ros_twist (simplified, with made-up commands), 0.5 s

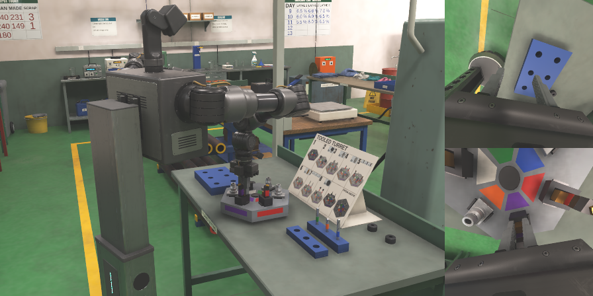R 398 -59 108, 0 0 -100, 18 -98 0, 15. L 469 401 232, 0 0 -100, 96 -27 0, 58. Base. Camera -721 -1260 751, 62 74 -27, 76 -65 -2

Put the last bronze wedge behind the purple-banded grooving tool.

right_twist: {linear: {x: 0.000, y: 0.000, z: 0.000}, angular: {x: 0.00, y: -0.01, z: 0.00}}
right_gripper: {position: 0.034}
left_twist: {linear: {x: 0.000, y: 0.000, z: 0.000}, angular: {x: 0.00, y: 0.00, z: 0.00}}
left_gripper: {position: 0.058}
cmd_vel: {linear: {x: 0.000, y: 0.000}, angular: {z: 0.000}}
